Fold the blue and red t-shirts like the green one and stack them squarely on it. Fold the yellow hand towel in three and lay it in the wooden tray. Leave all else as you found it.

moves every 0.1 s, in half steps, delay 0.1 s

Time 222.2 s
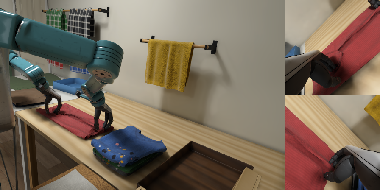C516 R463606463489598486561517577032t515524624i521570626m504570625e478517392 L388606498489599487438483423030t515476624i521431626m504431625e316538523

R498484499i500501500 L484502482
R498480499501500498500t500498500i500502500m500502500 L487500483
R495478497t501498500 L490500486
R495476497502500499500 L491500490
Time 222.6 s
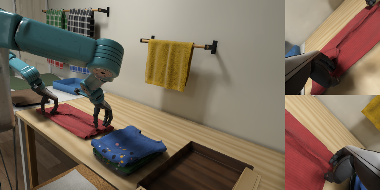C516 R462602463490599488561516577036t515522624i521572626m504572626e479516391 L385606494489599487438483423030t515476624i521431626m504431625e315540522

R495476497502500499500t500498500i500502500m500502500 L492502494
R493474498503500497500t500498500 L494498495t500502500i500498500m500499500
R485466500503498497500t500497500i500503500m500503500 L496488499500502500500
R475460499505494496500i500502500m500501500 L496474501501504498500t500502500i500498500m500498500
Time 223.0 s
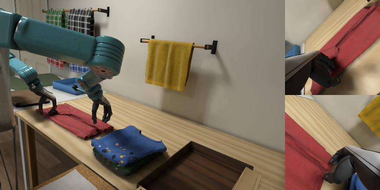C516 R461596462492599490562513578040t515520624i521574626m504574626e479514389 L383606493489599487438483423031t515476624i521430626m504430625e314540521

R465458502505492496500t500497500i500503500m500503500 L495464504503508497500t500503500i500497500m500497500e494478514
R459464504505490496500i500501500m500501500e502486508 L495460504505510496500i500498500
R460474506505488496500t500497500i500502500m500502500 L494464508505510496500t500503500i500497500m500497500
R462482507503488497500m500502500 L495470510503510497500
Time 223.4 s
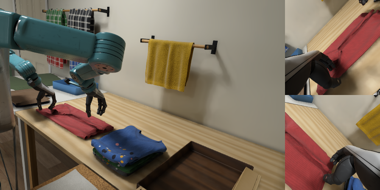C516 R453588463495600493557508582045t515517624i521577626m504577626e480511389 L382598494491599490434487426037t515479624i521427626m504427625e312536524

R463488509503490497500 L494474514503514497500t500503500i500497500m500497500
R464490511504490499500t500498500i500502500 L494474523503516497500
R462492512504488499500t500499500 L494476529503518497500t500503500i500497500m500497500
R460492512504488499500t500499500m500501500 L496476535503518497500
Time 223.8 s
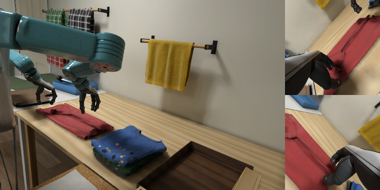C516 R446585465497600496550505586049t515515624i521579626m504579626e480512392 L381592498493600493426490434043t515482624i521424626m504424625e307531526

R462492514503488497500 L497478539503520495500t500503500i500498500m500497500
R460492514504488499500t500499500e494498529 L499480544503524495500
R461494516504488499500 L497482551503526495500t500503500i500498500m500498500
R462494518502488499500 L496484556503526495500i500498500
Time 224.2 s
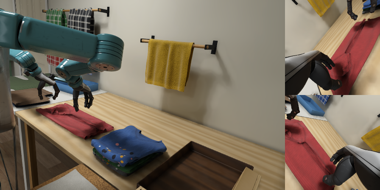C516 R437584468499600498542502591050t515514624i521579626m504579626e478512398 L381588506495600497416494446048t515485624i521422626m504421625e299524528

R460496519502488499500 L497486559503528495500t500502500i500498500m500498500
R460498519502486499500i500501500m500501500 L496488564503530495500t501502500i500498500
R458498521502486499500 L496490568501532496500
R461498522502488499500e486500538 L497492566501532496500
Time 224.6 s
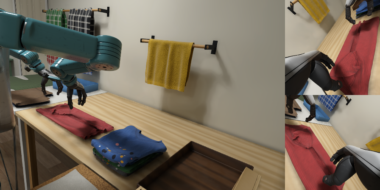C516 R429583472500600500533500594051t515514624i521580626m504580626e476513404 L380585520498600499406498465052t515487624i521420626m504419625e290517528

R475500514500492500500 L498496542501520496500
L499498517501508498500
hold
hold
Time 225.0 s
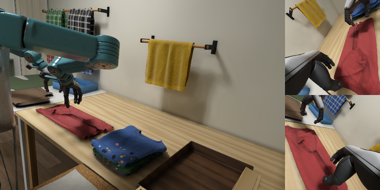C516 R424583475500600500529500596051t515514624i521580626m504580626e474513410 L380584527500600500403500477053t515487624i521419626m504419625e287513528

R472500517500494500500 L504506505500512500500e507490504
R441502533500488500500 L508510512501524498500
R429504541500486500500 L508512519501530498500
R432506538500488500500 L508514519499528498500
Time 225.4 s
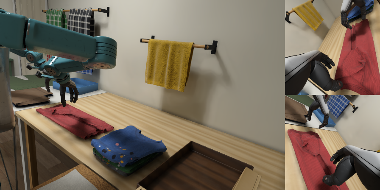C516 R417583479500600500523500597051t515514624i521580626m504580626e472514415 L381585529501600500401501488053t515487624i521419626m504419625e289511528

R433506535500488500500e461510556 L509512516499526496500
R435508534500488500500e460508554 L509512516501526496500
R440510535502488499500e458510548 L507512517501524498500
R442510535502488501500e458512542 L509514514499522498500
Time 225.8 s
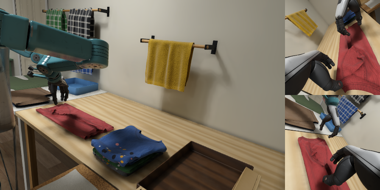C516 R403585487501600499515500599051t515514624i521580626m504580626e463517428 L383588532503600500400503508053t515487624i521419626m504419625e292510529

R443510532501488502500e457512538 L508514512499520498500
R445512532500490500500e457512536 L507514510499518498500
R447514531500492500500e456512534 L507514510501516498500
R451516530500492500500 L505516509501514496500
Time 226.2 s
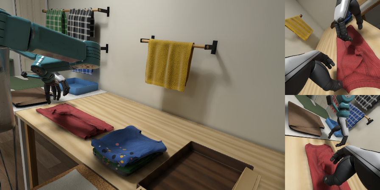C516 R391587494501600500507500600052t515514624i521580626m504580626e454519436 L384591535505600499402505522053t515487624i521419626m504419625e296513530

R453514531501492502500 L506514506499510496500
R455514531502492501500e459526517 L504514507499508498500
R455516531502492499500e459544508 L504516507499506498500
R455520531500494500500e455556503 L506516506499504496500
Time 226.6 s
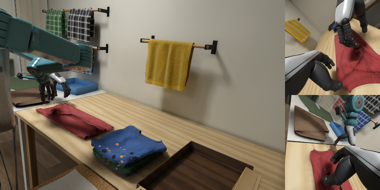C516 R381591501500600500501500600052t515514624i521580626m504580626e445523442 L386594537507600498404507529053t515487624i521419626m504419625e298517530

R455524531500494500500e450560501 L506518505
R456524532502494499500e447556497 L506516506499502498500
R459526529502494499500e446548495 L505518503499504498500
R466528525e450540494 L505518503
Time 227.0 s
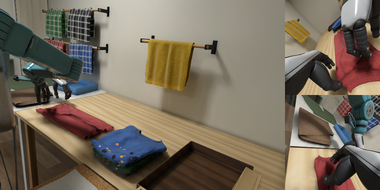C516 R371596507501600500496500600052t515514624i521580626m504580626e434535442 L387598538508600497405509531053t515487624i521419626m504419625e300521529

R474530518501496502500e460536491 L503518503499502498500
R483530513e469534488 L502520501
R492528507e478530488 L502522499
R498526501e485526486 L502522499
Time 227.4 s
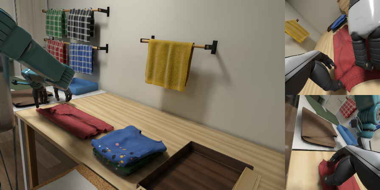C516 R366602511500600500494500600052t515514624i521580626m504580626e425543441 L388602538509599496406510532053t515487624i521419626m504419625e302524528

R499526498e488522487 L501522502
R500526500e488520487 L500524500
R500528500e486520488 L500526500
R500526500e488518489 L500526500
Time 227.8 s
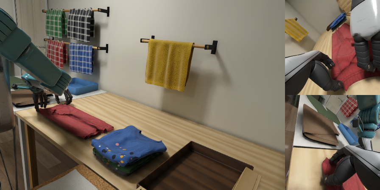C516 R366607511500600500494500600052t515514624i521580626m504580626e422548438 L388607538509599496406510532053t515487624i521419626m504419625e303527528

R500516500e492512494 L498516501
hold
Lt499500500
hold
Rm501501500
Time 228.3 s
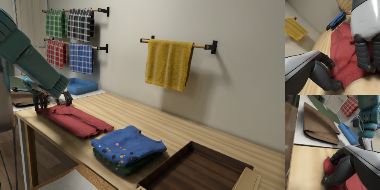C516 R366610511500600501494499600051t515514624i521580626m504580625e420550436 L388609538509600497406510532053t516487624i521419626m504419625e304529527

L500508500
Rt500501500i500499500m501500500 L500510500t499499501
Rt501505500i500497500m500498500 L500510500499500498500t499495500i500503500m500502500
Rt501509499i500494499m500496499 Lt500490499i500506499m500503499
Rt501511499i500492499m500496499 L498512499t500485498i500509499m500505499
Rt501511498i500492499m500495499 Lt500483498i500510499m500506499
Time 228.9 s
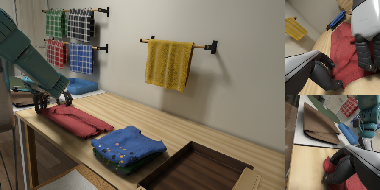C516 R366610511500600501494499600043t516520624i521577625m504578625e420550436 L388609539509600497406510532046t516484624i521423625m504421625e304529527

Rt500507499m500496500 Lm500506499
Rt500503500i500496500m500496500 Lt500494500m500505500
Rt499500500 Lt500499501m500504500
Rt499498500 Lt499502501
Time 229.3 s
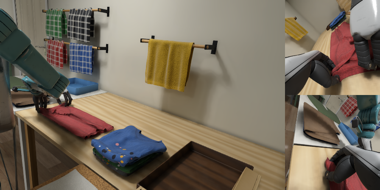C516 R366610511500600501494499600030t516527623i521571625m504573624e420550436 L388610538510599497406511532026t516470623i521431625m504427624e304529527

Rt500498500i500499500m500498500 Lt499503501m500503500
Rt500498501m500499501 Li500500501m500502501
Rt500497501i500501500 Lt499506501i500498501m500500501
Rt500496501m500501500 Lt499508501i500496500m500498500
Ri500502500m500501500 Lt499509501i500496500m500498500
Rt500497500 Lt499510501i500496500m500498500
Ri500502501 Lt499510501m500498500
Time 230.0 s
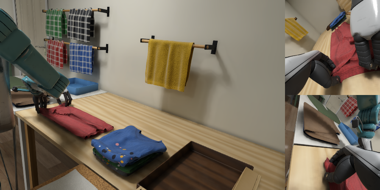C516 R366610511500600501494499600035t515523624i521572625m504573625e420550436 L388609538510599497406511532030t516473623i521428625m504427625e304529527

Rt500502500i500501500 Lt499508502i500501500m500501500
Rt500509499i500496500m500498500 Lt500501501m500501500
Rt501516497i500492498m500496499 Lt500495500i500505500m500503500
Rt501517496i500490498m500495499 Lt500490498i500507499m500504499
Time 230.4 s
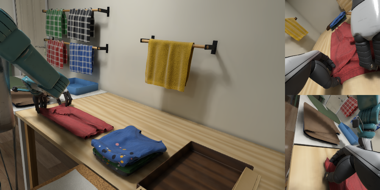C516 R366610511500600501494499600031t515526624i521571625m504572625e420550436 L388609538510599497406511532033t516475624i521428625m504427625e304529527

Rt501513496i500490498m500494499 Lt501485497i499510498m500506499
R500502500t501506498i500495499 Lt501487497i499509498m500506499
Rt500500501i500499500 Lt500493499i500505499
Rt499496502i500501501 L498504501t499500500i500502500
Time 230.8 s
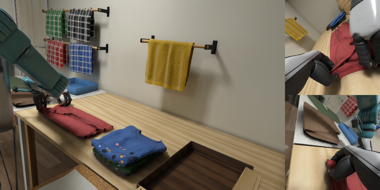C516 R366610511500600500494500600009t516540620i521562623m504566624e420550436 L388610538510599497406511532013t517463621i520436624m504433624e304529527

Rt499494503i500502502m500500501 Lt499503502i500500501
Ri500502501 Lt499504502i500499501m500500501
Rt500496502 Lt499504502
Rt500495501i500503501 Lt499505501i500498501
Rt500494501i500503501m500501501 Lt499508501i500496501m500499501
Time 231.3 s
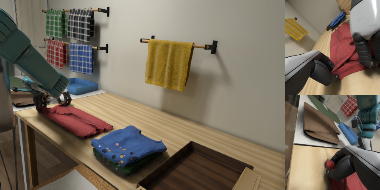C516 R366610511500600500494500600017t515533624i521564624m504566625e420550436 L388610538511599497406511532016t517466623i521436625m504433625e304529527

Rt500493501i500504501 Lt499508501
Lt498508501i501496500m500499500
Ri500504501 Lt498508501m500499500
Rt500501500i500500501m500499500 Lt499504501i501500500m500501500
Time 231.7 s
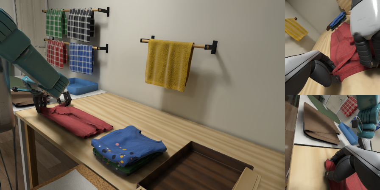C516 R366610511500600500494500600024t515527624i521566625m504567625e420550436 L388609538510599497406511532022t516470623i521433625m504433625e304529527

Rt500504499i500499500 Lt499500500i500502500
Rt500508498i500497499m500498499 Lt500493499i499506499m500503499
Rt500509498i500496498m500498499 Lt500487497i499509498m500504499
Rt501511497i500493498m500496499 Lt501485496i499510497m500505498
Rt501513496i500491498m500495499 Lt501488496i500509497m500505498
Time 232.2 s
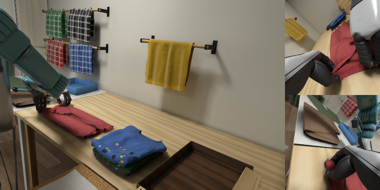C516 R366610511500600500494500600017t515533623i521564624m504566624e420550436 L388610538510599497406511532015t516466623i521437624m504435624e304529527

Li500507498m500504499
Rt501508497m500497499 Lt500494498
Rt501507498i500494498m500497499 Lt500494498
Lt500493498i500506499m501503500
Rt501507498m500497500 Li500507498m501504499
Rt501508498i499493498m500497500 Lt500492497
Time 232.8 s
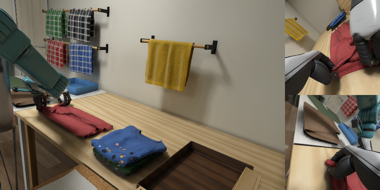C516 R366610511500600500494500600003t516542621i521559624m504561624e420550436 L388610538511599497406511532004t517459621i521441624m504439624e304529527

Lt500491497i499507498m500504499
Rt501509497i499492498m500496499
hold
Ri500491497 Lt500491497i500508497m500504499
Rt501510496
Ri500491497m500496498
Li499508497m500504499
Lt500490496
Rm500496499
Lm500504499
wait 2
R500494500 L498496501
R500486500 L498488501
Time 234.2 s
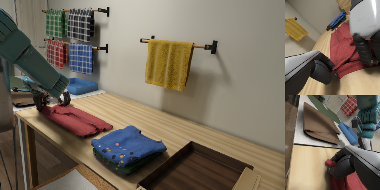C516 R366610511500600500494500600002t516542622i521559624m504559624e420550436 L388610538511599496406511532003t517459622i521441624m504440624e304529527

R502478499i500490497 L500478500
R501474498 L502474499i500509498m500503499
R501472496 L504470499
R501470498t501511496 L506468498i500509497m500503499e499474509
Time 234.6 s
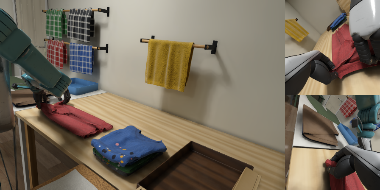C516 R366605511500600500494500600002t516542622i522559625m504559624e422549437 L388605538510599497406511532002t517459622i521442624m504442624e303527528

R505466496m501496499 L508464498t500489497i500509497
R506460494 L509462495t500489496m500503499
R510456491 L512458490t500488496i499509497
R513454488m500495498 L515454489i499510497m500504499
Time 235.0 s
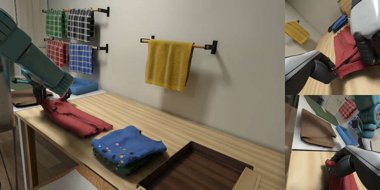C516 R367597509500600500494500600002t517542622i522559625m505559625e425548437 L390597537510599497406511532002t517459622i521442625m504442624e302522529

R519452486e528482504 L519452488499500498500i499510496
R520452483 L521454485i499511496
R520454483 L523456485499500498500t500487495m501504498
R519458482i499490497 L524458484
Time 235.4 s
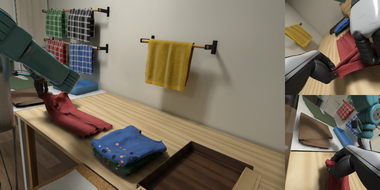C516 R371587506500600500494500600002t517542622i522559625m504559625e431544437 L394587534511599496406511532002t517459623i520442625m504443624e302517530

R523460480e534476500 L526460482499500498500i500511496
R527464479t500512496e537474499 L527464479
R532466476i499490496 L532466476
R535466472m500495498 L536468474e529478506
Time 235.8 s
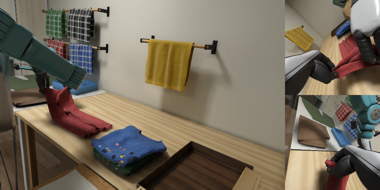C516 R377579502500600500494500600002t516542623i521558625m504559625e438540437 L399579530512599496406512532002t517459623i521442625m505443624e304512531

R537468470t501513495i499489496 L537468472499500498500e531476505
R537474470 L539472469
R539478471 L539478471499500498500
R539482469m500494498 L539484471499500498500
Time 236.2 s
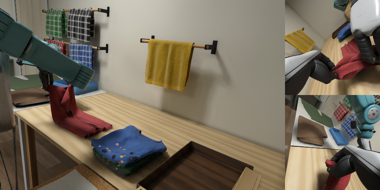C516 R385573496500600500494500600002t516542623i521559625m504559625e446538433 L407573524512599496406513532002t517459623i521442625m505443624e310508533

R539488469 L541486471
R539492469 L541490469499500498500
R540494467500500500500 L541494469e541492498
R542494466502500499500 L541494469499500496500e541490496
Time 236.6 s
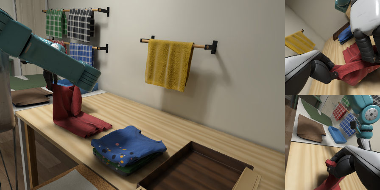C516 R393570489500600500494500600002t516542623i521559625m504558625e454537426 L416570517513599495406514532001t517459623i521442625m505443624e318506532

R542496466502500499500 L543494468
R542496466502500499500 L543496468499500496500
R542498466502500499500e536490453 L543498468
R540500467502500499500e535490452 L541500469499500498500
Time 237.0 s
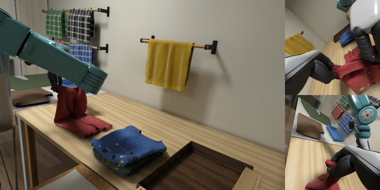C516 R402569482500600503494497600002t516542623i521559625m504558625e462537416 L425569510515599495407516532001t517459622i521442625m505443624e327505531

R540502467504500501500e531492444 L543502468499500496500
R542506466504500501500 L543506468
R544514466504500501500 L542514466
R543522464504500501500 L544520466499500498500
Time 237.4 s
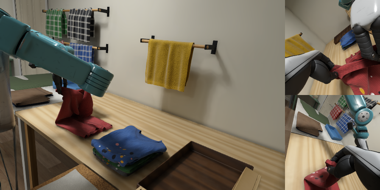C516 R411570475500600506494494600002t516542623i521559625m504558625e469535404 L434570503517598494407518532001t517459622i521442625m505443624e336505529

R543526464504500501500 L544526468499500496500e546512480
R541528464506500500500 L543528468
R540530467506500500500 L541530469501500498500
R539532469506500500500 L537532472501500498500
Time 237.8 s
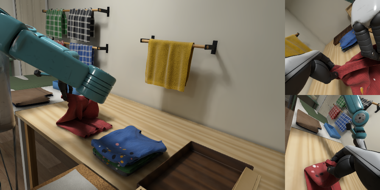C516 R420575468499599510494490599002t516542623i521559625m504558625e473534388 L443576496518598493407519531001t517459622i521442625m505443624e346508525

R535532472506500500500 L534532475
R532530474 L533530477499500498500
R526528475504500499500 L529528479
R525528478504500501500 L525526480
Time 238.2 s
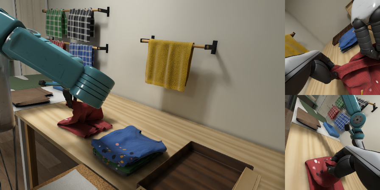C516 R428582462499599514494486599002t516542623i521559625m504558625e473533374 L451582491519598493407520532001t517459622i521442625m505443624e354513519

R525528480504500501500 L524526482
R523528480504500501500 L524528482
R522528483506500500500 L523528485
R522528483 L521528485
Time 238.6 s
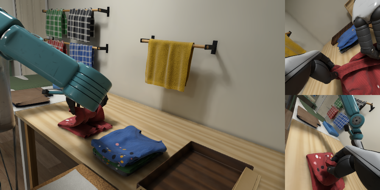C516 R432588458499598517494482598002t516542623i521559625m504558625e473532365 L456588486519598493407521532001t517459622i521442625m505443624e359519514

R520528483504500501500 L521528485
R518530484504500501500 L519528486
R517530487504500501500 L517530487
R515530487504500499500 L515530489
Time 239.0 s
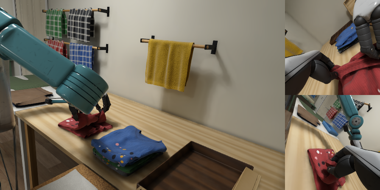C516 R437594455499598521494479598002t516542623i521559625m504559625e471531360 L460594483519598493407521531001t517459622i521442625m505443624e363524508

R512530490504500501500 L514530491
R508528491504500501500 L510528493e504536474
R505518494 L505518496
hold
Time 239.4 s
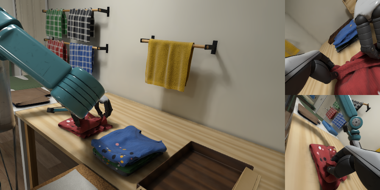C516 R439600453498597524494476597002t516542623i521559625m504559625e470532357 L462600481519598493407520532001t517459622i521442625m505443624e365531502

L501500502
R500500500
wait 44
L502500499t500489496i499510496
R502502499498502501500t500507497i500492497m501496498 Lt500491497i500509497m500503499e498510494
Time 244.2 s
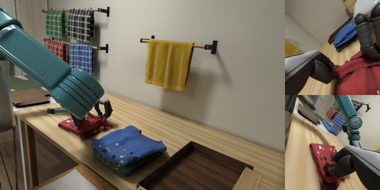C516 R439600453499597524494476597002t516542623i521559625m504559625e469533356 L462600481520598493407521531001t517459622i521442625m505443624e365532502

R501502498496502499500t499496500i500499499m500501499 L504502499t499495499i500506498m500501500
R501500498496500499500t499491502i500502500m500502500 L504502499t499503500i500501499m500498500
R503500497t499486502i500507501m500507500 L506500498t498511501i500494500m499493500
R505500496496500499500t499490501i500505500m500504500 L507500496t498508501i500497500m499496500
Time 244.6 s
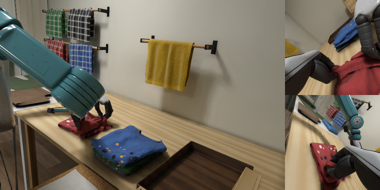C516 R439601453499598522494478597009t515536624i521560625m504560625e470532357 L463601481520598493407521531004t517461623i521442625m505442625e365533500

R505502496t500491500i500507500m500507500 L506502494t498513502i500491501m500492501
R505500496496500499500t500499500i500501500m500501500 L506502494t499505501i500496501m500497501
R507500496t500496500i500505500m500504500e507488504 L506502494t500506500i500494500m500495500
R507500496496500501500t500498500i500502500m500502500 L508502493t501501500i500499500m500499500
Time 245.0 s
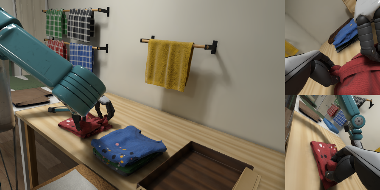C516 R441601452499598519494481598024t515527624i521566625m504566625e470531357 L464601480520598493407521531023t515473625i521434626m504434625e366534498

R508500493496500499500t500496500i500504500m500504500 L510502493t500503500i500497500m500497500
R512500492494500500500t500498500i500502500m500502500 L510500491499500498500
R515500489494500500500t500498500i500502500m500502500 L511500488t500502500m500497500
R517500488494500500500 L514500485499500498500i500499500
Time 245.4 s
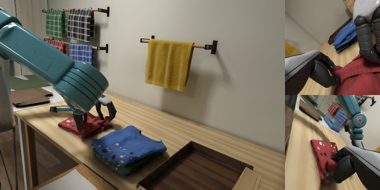C516 R443601450499599515494485599031t515524624i521570625m504570625e472529358 L466601478520598493407521531028t515475625i521431626m504432625e368534496

R519500486496500499500 L518502484499500496500
R520502483494500500500t500499500i500501500m500501500 L520502483498500494500t500501500i500499500
R522502483494500500500 L520502483498500494500
R522500483494500500500t501499500 L518500484498500494500t500501500m500499500
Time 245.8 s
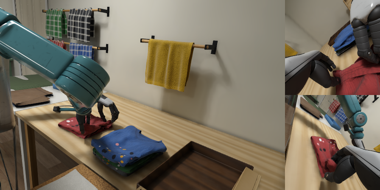C516 R447601447499599511494489599033t515523624i521571625m504571625e473525356 L470601475523597492408524531031t515476625i521430626m504430625e370536491

R522500483 L516500485498500494500
R521500485496500499500t500498500i500501500m500501500 L517500487498500494500t500501500i500499500m500499500
R519500486 L515502487498500494500m500499500
R517498487t500497500i500503500m500503500 L514500490498500492500t500502500i500498500m500498500
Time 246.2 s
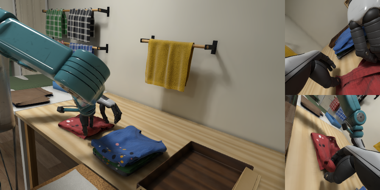C516 R451601443500600508494492600035t515522624i521572625m504572625e473522354 L474601472527596491409528531032t515477624i521429626m504429625e373537484

R514484490498502501500 L510490493497500490500t500503500i500498500m500498500
R514468491498506501500t500497500 L508478493497502490500
R511456495500508500500t500497500i500503500m500503500 L505468494498504492500t500504500i500497500m500497500
R507454496500510500500 L503464497498506492500t501502500i500498500m500498500
